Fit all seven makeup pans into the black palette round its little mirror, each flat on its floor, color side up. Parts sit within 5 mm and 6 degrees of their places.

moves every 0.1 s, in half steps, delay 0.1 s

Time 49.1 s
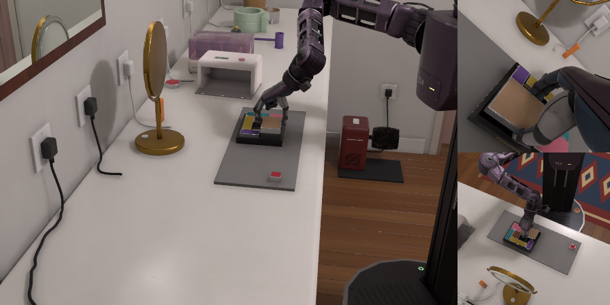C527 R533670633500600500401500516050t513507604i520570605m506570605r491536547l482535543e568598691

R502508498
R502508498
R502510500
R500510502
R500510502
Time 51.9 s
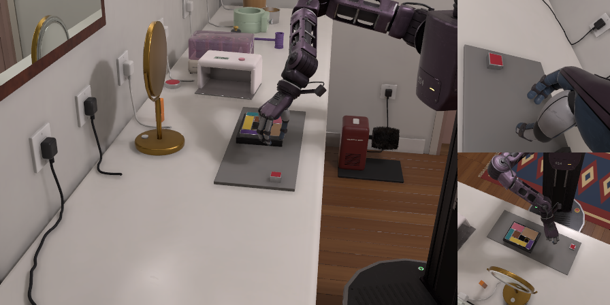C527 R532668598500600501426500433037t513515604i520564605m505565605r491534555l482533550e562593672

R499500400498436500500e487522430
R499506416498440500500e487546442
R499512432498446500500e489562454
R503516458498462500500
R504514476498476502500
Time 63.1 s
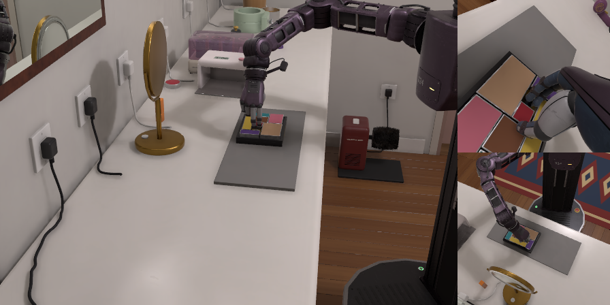C527 R523672640505599516483517403031t513517605i520560606m506561605r491535547l482535543e571608697

R528444488494514502500r500499505l500499502e520464524
R546448481492522504500r500500504l501498505e528464532
R562448473490530506500r500500503
R574438467488532506500l500500503
R579428465488532506500r500500502l500500502
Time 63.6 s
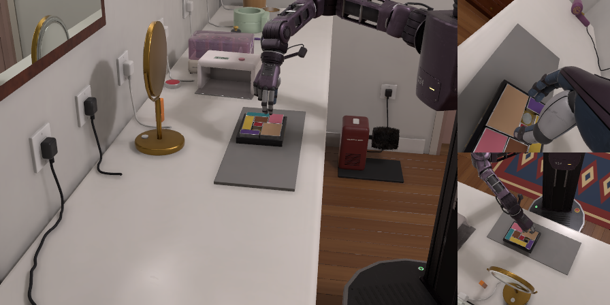C527 R534658635503600509466509407047t513510605i520569606m506569605r491534553l482533548e577600704

R570432469490532506500
R556448475490528504500r500500502
R536466483492520502500
R520480490496512500500
R508492494r500500501
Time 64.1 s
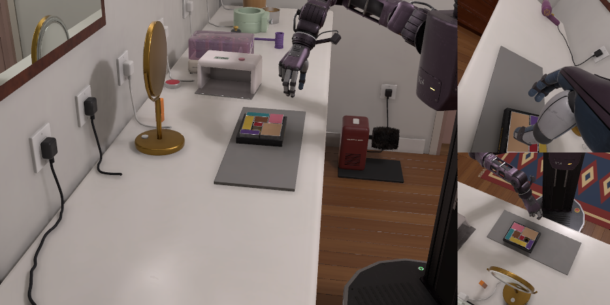C527 R548645629499600500445500417047t513509605i520570606m506569605r491534555l482533550e584594710

hold
hold
hold
hold
hold
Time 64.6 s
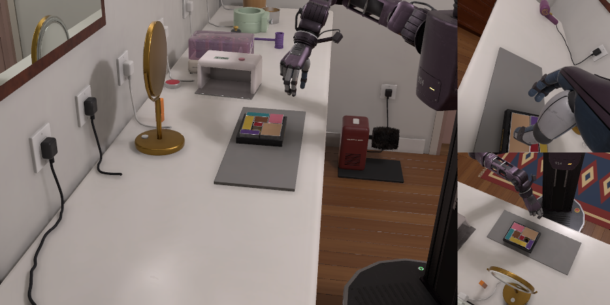C527 R548644628500600500444500417047t513509605i520570606m506569605r491534556l482533550e584593710

hold
hold
hold
hold
hold
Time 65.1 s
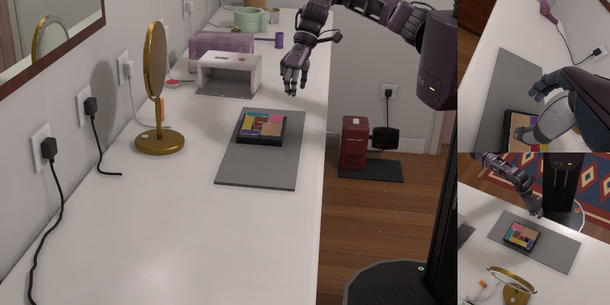C527 R548644628500600500444500417047t513509605i520570606m506569605r491534556l482533550e584593710

done
